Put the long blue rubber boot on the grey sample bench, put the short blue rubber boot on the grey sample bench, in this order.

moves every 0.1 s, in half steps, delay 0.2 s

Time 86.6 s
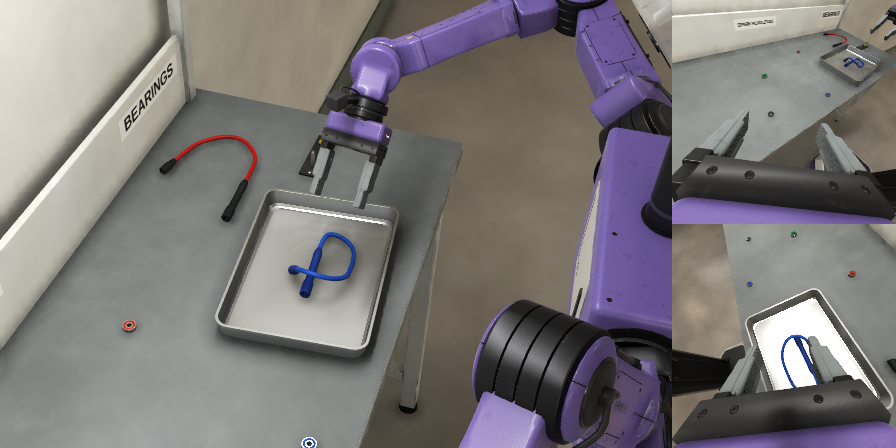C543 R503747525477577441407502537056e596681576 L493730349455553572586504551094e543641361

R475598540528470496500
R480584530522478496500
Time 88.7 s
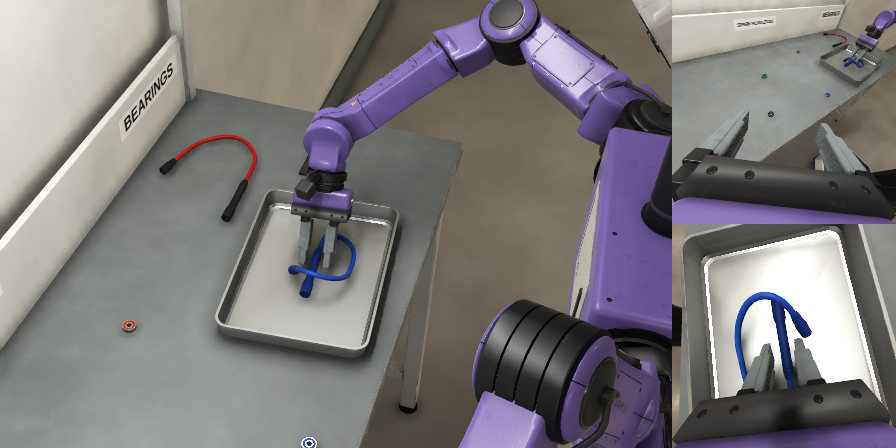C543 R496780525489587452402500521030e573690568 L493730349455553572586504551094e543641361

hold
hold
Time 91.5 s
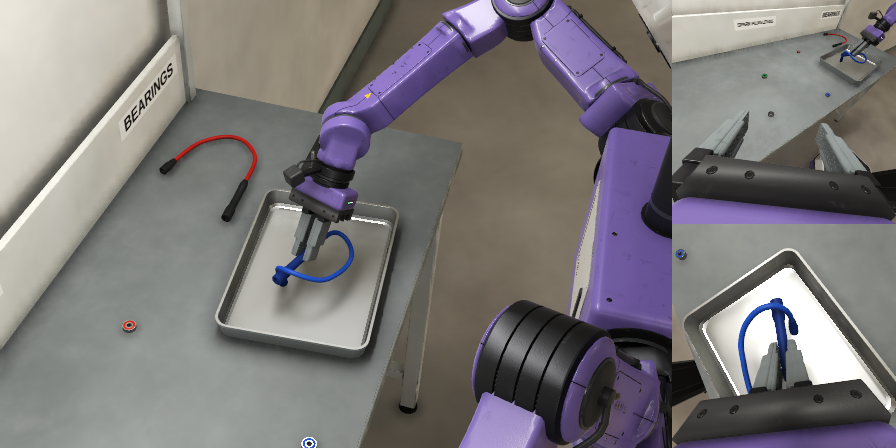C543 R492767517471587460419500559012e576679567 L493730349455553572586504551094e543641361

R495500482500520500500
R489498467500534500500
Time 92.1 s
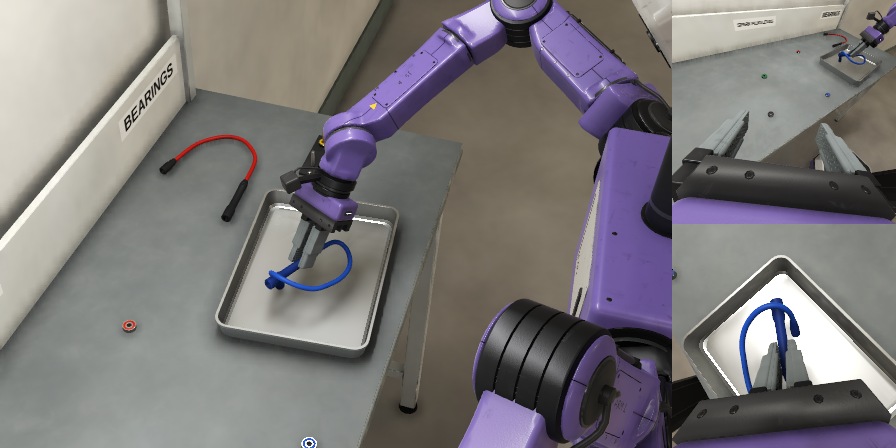C543 R490768511463587467432499574012e574679566 L493730349455553572586504551094e543641361

R486498447498554500500
R486498447498554500500
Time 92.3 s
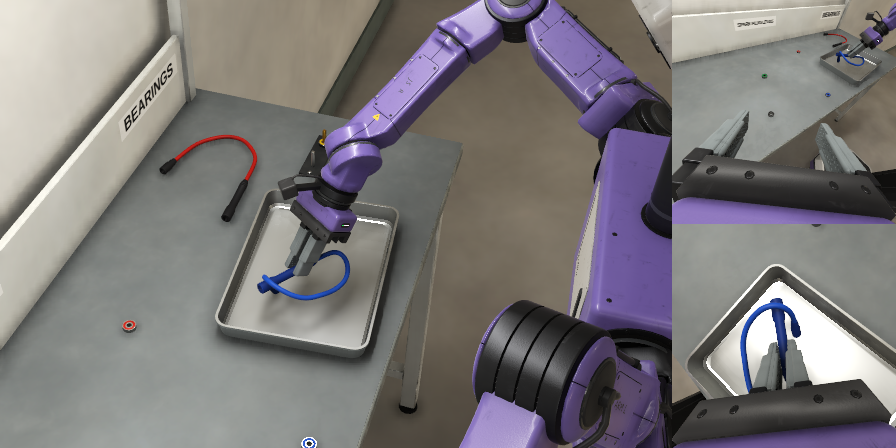C543 R488768507458587472443499582012e570675562 L493730349455553572586504551094e543641361

R486498447498554500500
R486498447498554500500
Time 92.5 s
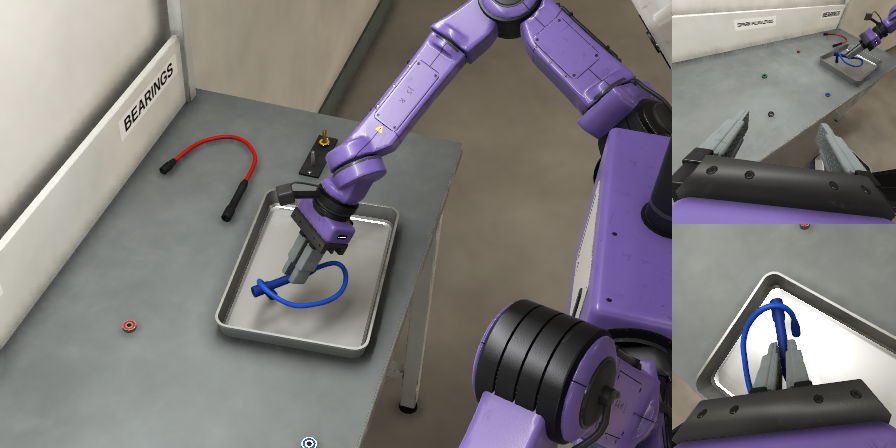C543 R487768502454587480459500591012e566671557 L493730349455553572586504551094e543641361

R486498449498554500500
R486500449500554502500
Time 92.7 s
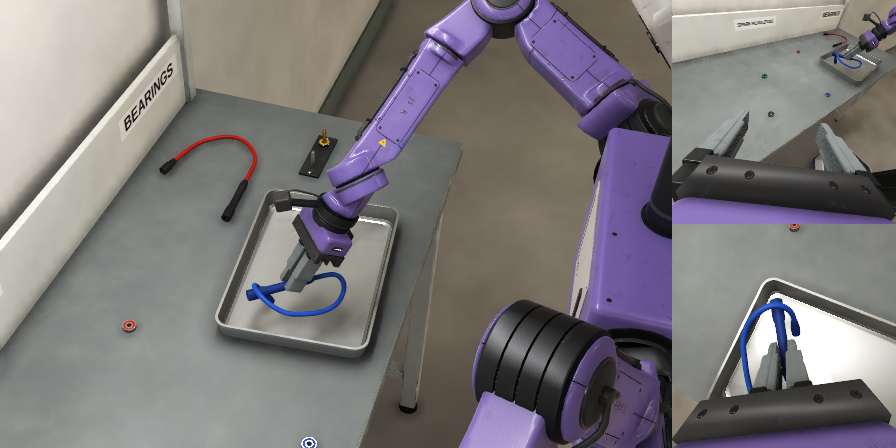C543 R486767499453587485469500595012e563670553 L493730349455553572586504551094e543641361

R486500449500554502500
R488500447500554502500
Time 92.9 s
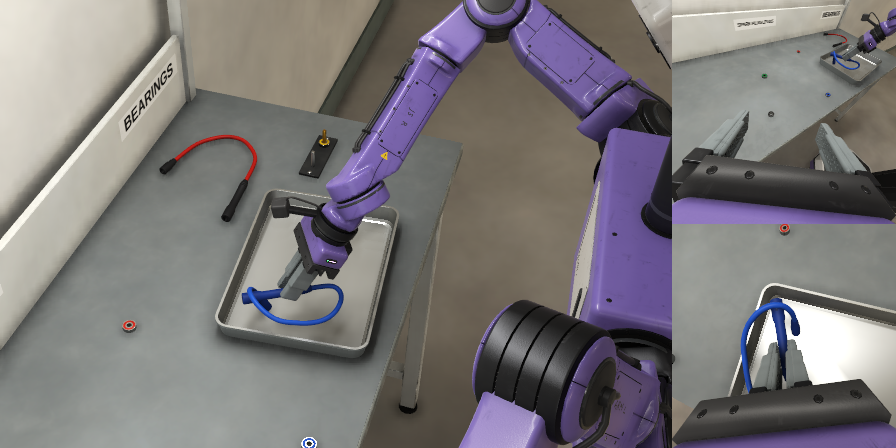C543 R485767494451587493486500599012e559670548 L493730349455553572586504551094e543641361

R488500445500554500500
R487504441500550500500
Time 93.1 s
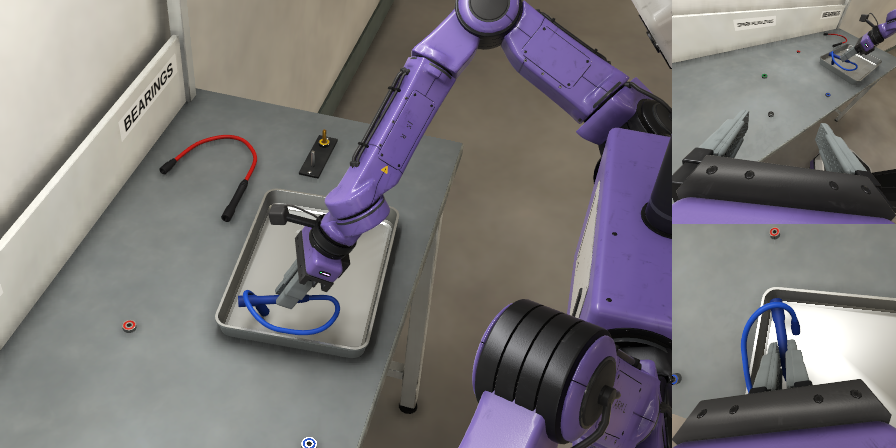C543 R484768491450587498497500600012e556670543 L493730349455553572586504551094e543641361

R486508431500538500500
R486514425500524500500
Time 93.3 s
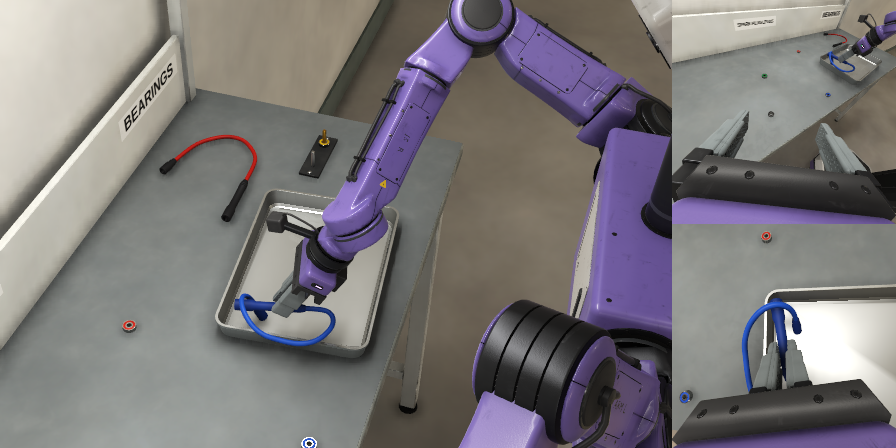C543 R483768486451587507514500599012e552670537 L493730349455553572586504551094e543641361

R486522427
R487530433
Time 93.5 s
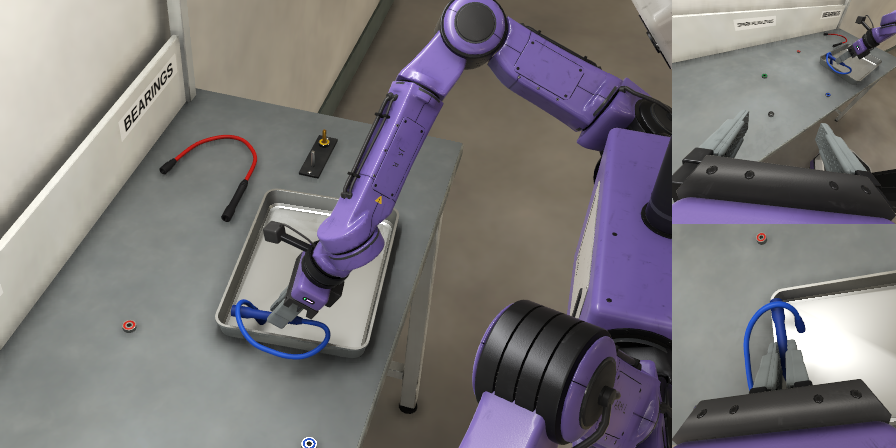C543 R482769482451587510519500598012e549672531 L493730349455553572586504551094e543641361

R489536445
R492542456
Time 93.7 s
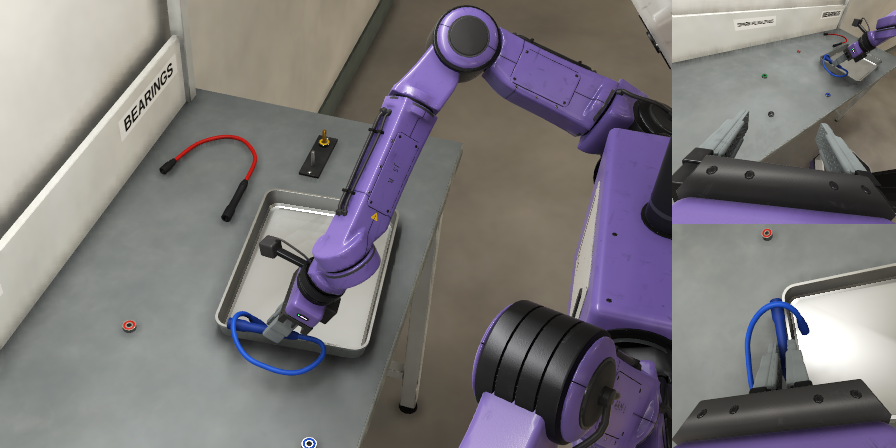C543 R481771476451587511521499598012e546674527 L493730349455553572586504551094e543641361

R493542468
R496540476
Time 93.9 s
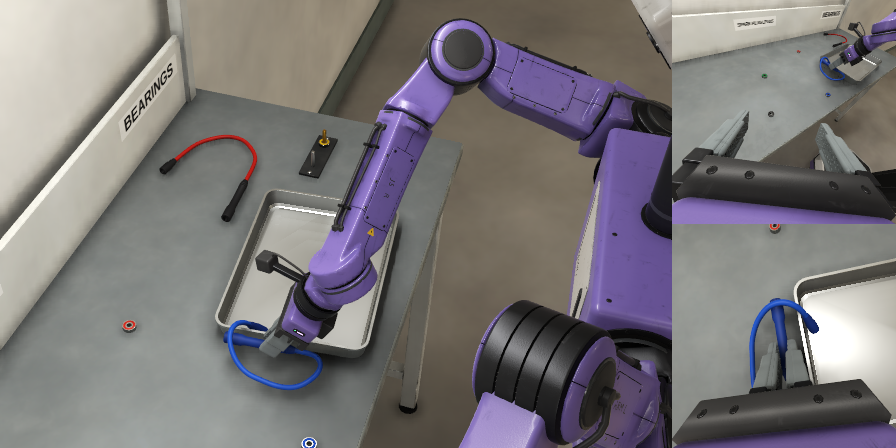C543 R480774472451587511521500598012e544677523 L493730349455553572586504551094e543641361

R497536484
R499530490
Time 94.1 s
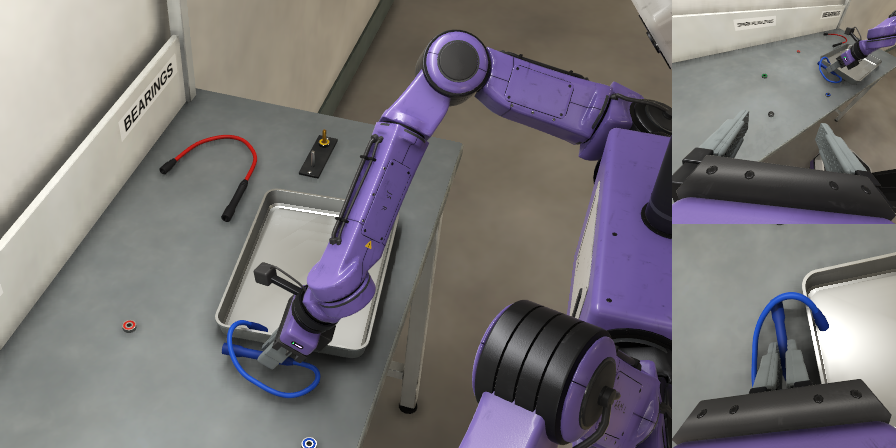C543 R479778470451587511521500598012e543679521 L493730349455553572586504551094e543641361

R500520494
hold
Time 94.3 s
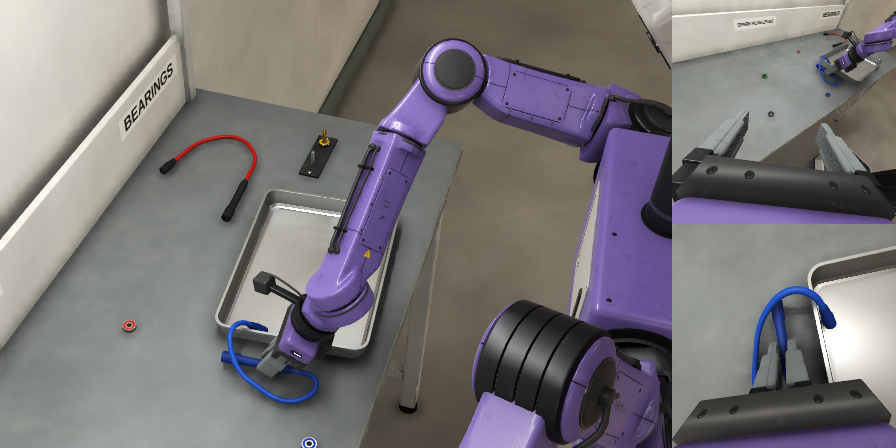C543 R479780469451587511521500598012e542681520 L493730349455553572586504551094e543641361

hold
hold
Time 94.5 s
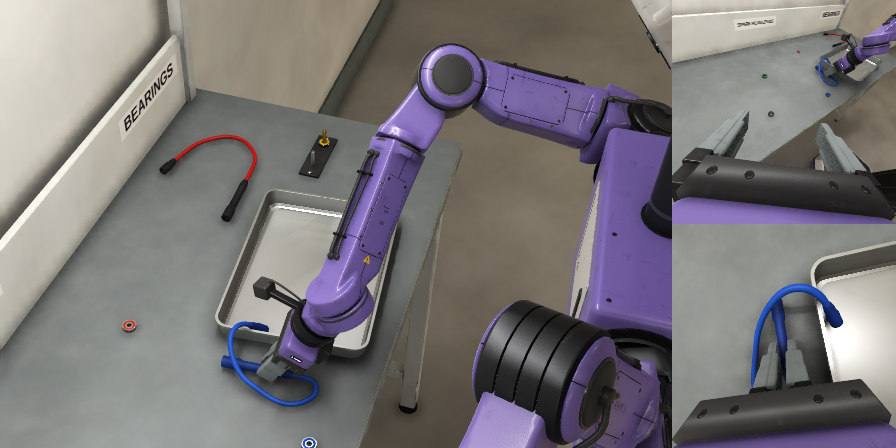C543 R479781469451587511521500598012e542682519 L493730349455553572586504551094e543641361

hold
R500500500500500500514
hold
